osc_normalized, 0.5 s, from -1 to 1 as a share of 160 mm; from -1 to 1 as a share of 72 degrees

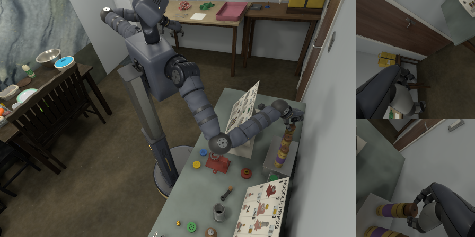R 448 -561 1071, 8 -34 -94, 97 24 -1, 19, tips 15 23 124, 15 68 125, 7 45 62, -10 43 56, -22 42 50. L 399 398 1241, 22 36 -91, -85 53 0, 32, tips 15 -15 124, 15 -79 126, 6 -43 74, -10 -41 66, -22 -39 59. Base. Camera -289 -876 1963, 26 62 -74, 83 -54 -15

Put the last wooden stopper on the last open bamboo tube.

[0.001, 0.003, -0.051, 0.000, 0.000, 0.000, 0.92, 0.000, 0.000, 0.000, 0.000, 0.000, 0.000, 0.000, 0.000, 0.000, 0.000, 0.000, 0.000, 0.000, 0.000, 0.000, 0.000, 0.000, 0.000, 0.000, 0.000, 0.000, 0.34, 0.000, 0.000, 0.000, 0.000, 0.000, 0.000, 0.000, 0.000, 0.000, 0.000, 0.000, 0.000, 0.000, 0.000, 0.000, 0.000, 0.000, 0.000]
